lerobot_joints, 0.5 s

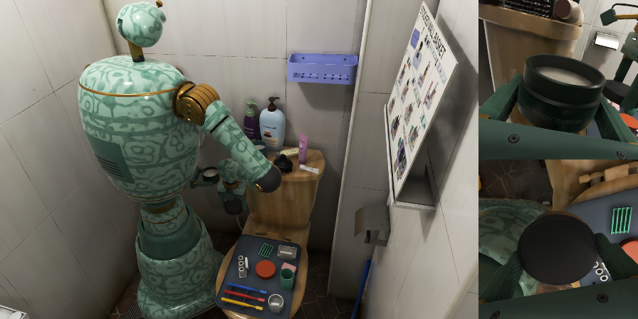R joints 11 49 -69 115 43 -82 -103, 200 -220 204, 2 0 -100, 27 -96 0, 86. L joints -8 -3 -17 60 138 -66 52, 279 -42 235, 46 -89 0, -89 -46 -1, 82. Torso joints 323. Base. Camera -608 -885 1228, 64 49 -60, 56 -83 -7
{"right_j1.pos": 11.3, "right_j2.pos": 49.0, "right_j3.pos": -69.4, "right_j4.pos": 114.8, "right_j5.pos": 42.9, "right_j6.pos": -82.2, "right_j7.pos": -103.3, "right_grip.pos": 78, "left_j1.pos": -8.1, "left_j2.pos": -2.5, "left_j3.pos": -17.1, "left_j4.pos": 60.4, "left_j5.pos": 138.0, "left_j6.pos": -66.1, "left_j7.pos": 51.7, "left_grip.pos": 74, "t1.pos": 322.7, "forward.pos": 0.0, "left.pos": 0.0, "turn_left.pos": 0.0}

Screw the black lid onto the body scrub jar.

{"right_j1.pos": 26.6, "right_j2.pos": 37.1, "right_j3.pos": -75.5, "right_j4.pos": 125.7, "right_j5.pos": 63.3, "right_j6.pos": -112.2, "right_j7.pos": -122.7, "right_grip.pos": 69, "left_j1.pos": -8.2, "left_j2.pos": -2.5, "left_j3.pos": -17.1, "left_j4.pos": 60.5, "left_j5.pos": 138.0, "left_j6.pos": -66.1, "left_j7.pos": 51.7, "left_grip.pos": 65, "t1.pos": 322.7, "forward.pos": 0.0, "left.pos": 0.0, "turn_left.pos": 0.0}
